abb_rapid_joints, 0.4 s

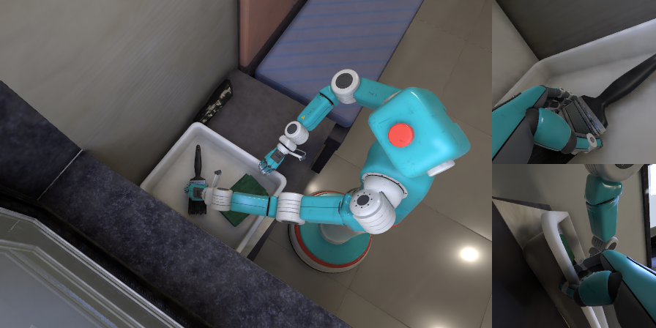R joints 81 17 -110 86 10 1 45, 355 111 41, 25 43 -87, -2 90 44, 0, tips 10 24 81, 14 33 82, 2 34 83, -9 34 80, -19 35 73. L joints 53 13 20 45 19 -43 8, 527 266 19, 32 -37 -87, -84 -54 -8, 50, tips 11 -1 82, 14 -60 83, 2 -61 83, -7 -61 80, -18 -61 71. Torso joints 175. Camera 240 450 1031, 18 -31 -93, -85 -53 2
T_ROB_R: MoveAbsJ [81.2,17.0,-109.6,86.4,10.1,0.6,45.3], vmax, fine, tool0;
T_ROB_R: g_MoveTo 0.0;
T_ROB_R: Set_thumb [9.9,23.9,81.5];
T_ROB_R: Set_index [13.8,33.4,81.9];
T_ROB_R: Set_middle [2.4,33.7,82.5];
T_ROB_R: Set_ring [-9.5,33.5,80.1];
T_ROB_R: Set_little [-19.2,35.4,72.6];
T_ROB_L: MoveAbsJ [52.5,12.5,19.9,45.4,19.4,-43.0,7.7], vmax, fine, tool0;
T_ROB_L: g_MoveTo 50.1;
T_ROB_L: Set_thumb [10.7,-0.6,82.5];
T_ROB_L: Set_index [13.7,-60.4,83.0];
T_ROB_L: Set_middle [2.2,-60.7,82.9];
T_ROB_L: Set_ring [-7.4,-60.6,80.4];
T_ROB_L: Set_little [-18.3,-61.4,71.2];
Set_torso [174.9];

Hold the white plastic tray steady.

T_ROB_R: MoveAbsJ [81.4,16.8,-109.7,86.0,10.3,0.7,45.6], vmax, fine, tool0;
T_ROB_R: Set_thumb [10.2,38.8,75.5];
T_ROB_R: Set_index [13.5,30.3,80.6];
T_ROB_R: Set_middle [2.6,31.5,81.5];
T_ROB_R: Set_ring [-6.8,23.2,75.0];
T_ROB_R: Set_little [-16.8,31.6,71.3];
T_ROB_L: MoveAbsJ [53.6,13.0,19.8,41.1,21.2,-40.2,5.2], vmax, fine, tool0;
T_ROB_L: g_MoveTo 35.2;
T_ROB_L: Set_thumb [9.8,-28.6,78.6];
T_ROB_L: Set_index [13.7,-44.3,82.2];
T_ROB_L: Set_middle [2.6,-55.3,82.8];
T_ROB_L: Set_ring [-7.1,-58.8,80.4];
T_ROB_L: Set_little [-20.5,-60.7,71.0];
